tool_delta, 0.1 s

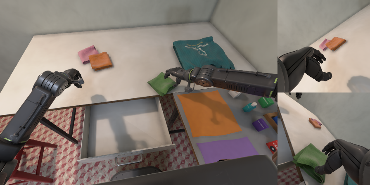R 169 520 447, -20 96 19, -64 -28 72, 49, tips 13 9 105, 18 70 105, 3 70 105, -11 70 102, -23 72 91. L -291 479 408, 8 97 24, 28 21 -94, 39, tips 13 -13 104, 18 -65 105, 3 -65 105, -10 -66 102, -23 -68 92. Base. Head -9 54. Camera 1392, 0 81 58, 100 0 0

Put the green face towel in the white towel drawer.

R485493520509501503501t500499499i500499499m500500500r500500500l500499500 L500500500500500500500t500501500m500500500r500500500l500500500 B500500500
